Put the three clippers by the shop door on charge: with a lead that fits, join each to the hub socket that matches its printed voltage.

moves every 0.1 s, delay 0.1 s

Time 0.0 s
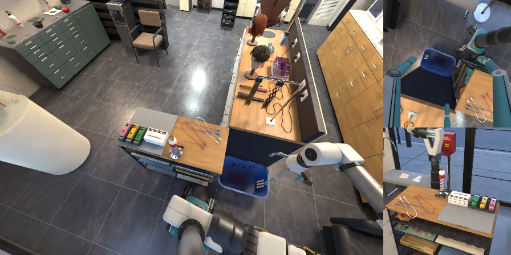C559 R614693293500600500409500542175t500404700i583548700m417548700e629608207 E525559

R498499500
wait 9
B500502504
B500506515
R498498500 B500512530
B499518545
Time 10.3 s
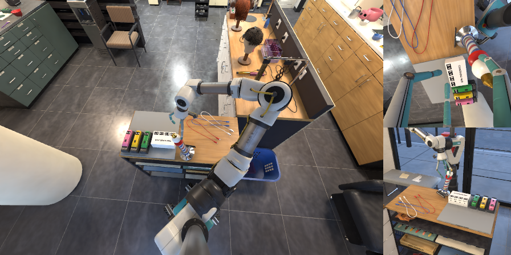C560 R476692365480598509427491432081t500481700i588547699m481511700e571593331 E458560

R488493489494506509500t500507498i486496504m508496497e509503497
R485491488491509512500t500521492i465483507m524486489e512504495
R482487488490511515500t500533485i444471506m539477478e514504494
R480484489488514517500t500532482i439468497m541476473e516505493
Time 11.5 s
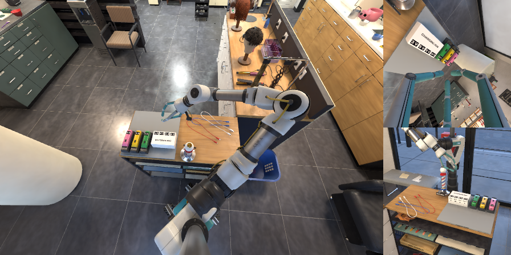C560 R456670369426567505433426499022t500483699i515509700m486509699e586595320 E458560

R530483562481543522500e527515485
R544495566480545519500e526516485
R558509564478547516500e526517484
R571524559476548514500e525518484
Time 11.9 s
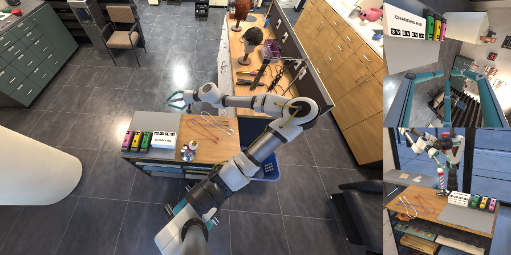C560 R467664393420551532465418546022t500483699i515509700m486509699e594600315 E458560

R581540549474548511500e524518484
R588556535471547507500e523519485
R592569519469546504500e522520487
R594581502467544501500e521521488
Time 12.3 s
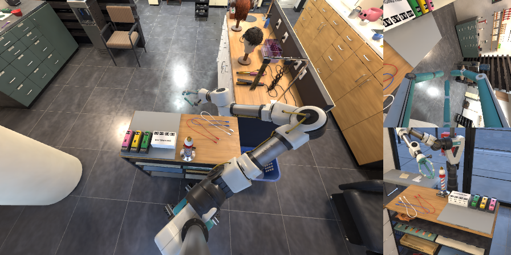C560 R496678412438556555511437577022t500483699i515509700m486509699e602606309 E458560

R596587486466542497500e519523490
R595588474466538492500e517524493
R589583464467532488500e514525497
R581571461469526485500e512525501
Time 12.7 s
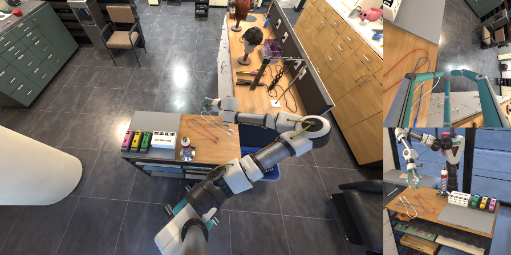C560 R531710408467580551549469581022t500483699i515509700m486509699e608615306 E458560

R571557462472519484500e509524505
R561544465475513484500e507523508
R552533469478509485500e505522509
R544524472481506487500e504521509
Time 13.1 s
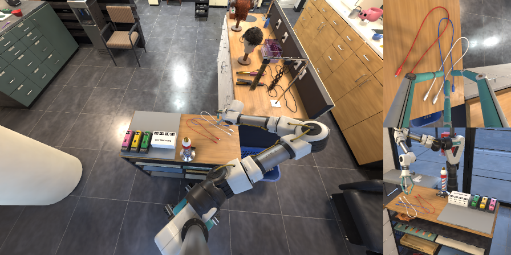C560 R557732393492596526563485576022t500483699i515509700m486509699e611622307 E458560

R537517475483504489500e503519509
R531512478485503490500e502516509
R524508481487502492500e501513508
R519505484489501494500e500512508
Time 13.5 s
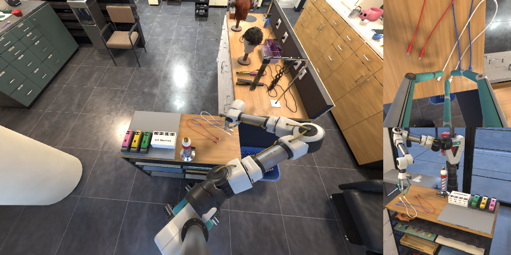C560 R571739384505600506565492575022t500483699i515509700m486509699e612628308 E458560

R513503488492500496500e500509506
R509501491494500497500e500508505
Re499506505
hold
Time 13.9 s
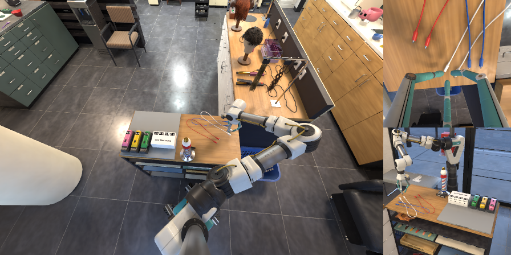C560 R576740379510599496565496576022t500483699i515509700m486509699e612630309 E458560

hold
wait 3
R499498498
hold
R499497498
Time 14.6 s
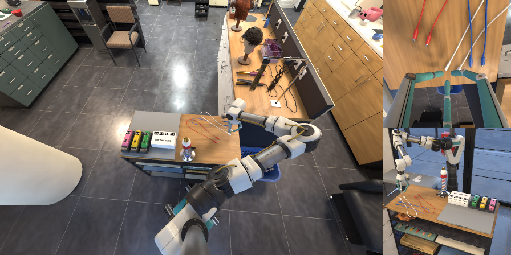C560 R576740379510599496565497576022t500483699i515509700m486509699e613630309 E458560

hold
hold
hold
R503499503500498500500
R507499508500497500500
